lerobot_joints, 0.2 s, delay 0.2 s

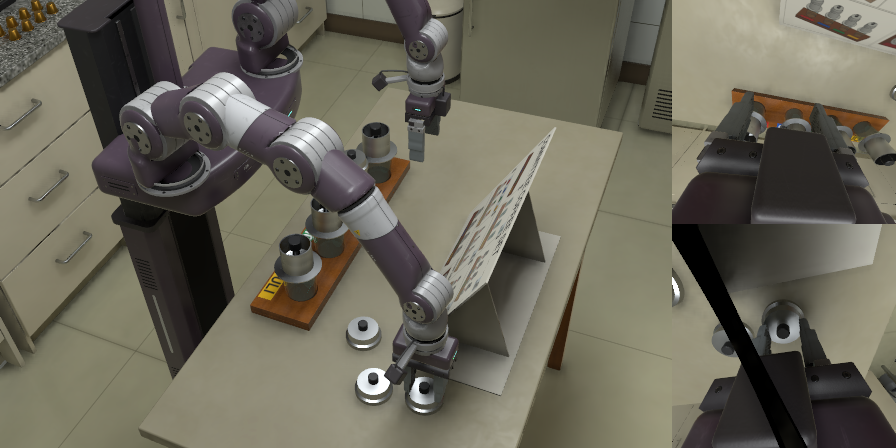R joints 11 65 21 54 0 40 -99, 557 -287 38, 0 0 -100, 100 -3 0, 42. L joints -4 16 32 104 0 28 4, 402 163 193, -1 0 -100, 0 -100 0, 82. Torso joints 832. Base. Camera 807 -1041 1137, -34 66 -67, 91 40 -7
{"right_j1.pos": 11.1, "right_j2.pos": 65.0, "right_j3.pos": 20.8, "right_j4.pos": 54.3, "right_j5.pos": -0.3, "right_j6.pos": 39.8, "right_j7.pos": -99.3, "right_grip.pos": 45, "left_j1.pos": -4.3, "left_j2.pos": 15.8, "left_j3.pos": 31.5, "left_j4.pos": 104.5, "left_j5.pos": 0.0, "left_j6.pos": 28.3, "left_j7.pos": 4.0, "left_grip.pos": 87, "t1.pos": 831.6, "forward.pos": 0.0, "left.pos": 0.0, "turn_left.pos": 0.0}

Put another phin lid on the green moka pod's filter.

{"right_j1.pos": 11.0, "right_j2.pos": 65.2, "right_j3.pos": 20.7, "right_j4.pos": 54.2, "right_j5.pos": -0.3, "right_j6.pos": 40.0, "right_j7.pos": -99.3, "right_grip.pos": 9, "left_j1.pos": -4.3, "left_j2.pos": 15.9, "left_j3.pos": 31.5, "left_j4.pos": 104.4, "left_j5.pos": 0.1, "left_j6.pos": 28.4, "left_j7.pos": 4.0, "left_grip.pos": 87, "t1.pos": 831.6, "forward.pos": 0.1, "left.pos": -0.1, "turn_left.pos": 0.0}
